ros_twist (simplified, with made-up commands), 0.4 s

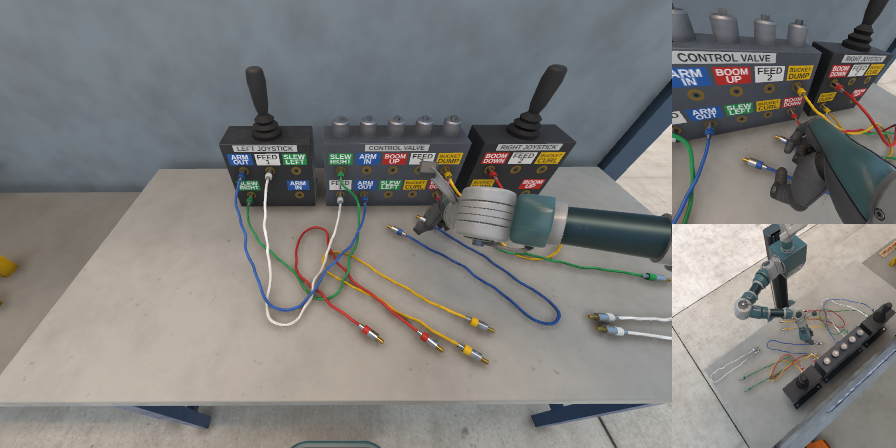R 541 -199 81, 27 37 -89, 79 -61 -2, 12, tips 17 28 106, 17 66 108, 6 43 74, -10 40 66, -22 39 59. Base. Head 0 47. Camera 131 -6 518, 68 0 -73, 0 -100 0

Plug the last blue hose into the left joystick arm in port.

twist: {linear: {x: 0.024, y: 0.001, z: -0.068}, angular: {x: 0.00, y: 0.01, z: 0.06}}
gripper: {position: 0.012}
thumb: {thumb_x: 0.000, thumb_y: 0.000, thumb_z: 0.000}
index: {index_x: 0.000, index_y: 0.000, index_z: 0.000}
middle: {middle_x: 0.000, middle_y: 0.000, middle_z: 0.000}
ring: {ring_x: 0.000, ring_y: 0.000, ring_z: 0.000}
little: {little_x: 0.000, little_y: 0.000, little_z: 0.000}
cmd_vel: {linear: {x: 0.000, y: 0.000}, angular: {z: 0.000}}
head: {pan: 0.00, tilt: 0.00}
